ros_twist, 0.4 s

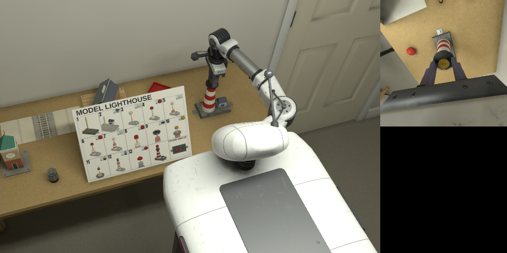R 768 -198 187, 0 0 -100, 100 -9 0, 37. Base. Camera -363 426 1548, 55 -27 -79, -35 -94 7

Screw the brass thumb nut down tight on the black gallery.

twist: {linear: {x: 0.000, y: 0.000, z: 0.000}, angular: {x: 0.00, y: 0.00, z: 0.00}}
gripper: {position: 0.014}
cmd_vel: {linear: {x: 0.000, y: 0.000}, angular: {z: 0.000}}
